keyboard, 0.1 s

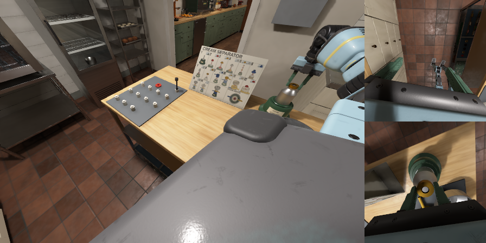R 571 335 553, 1 100 0, 72 -1 -69, 42. L -566 214 -42, 0 100 0, 77 0 64, 110. Base. Head -40 48. Camera 1375, 0 74 67, 100 0 0

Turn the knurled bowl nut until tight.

R> e8 x5
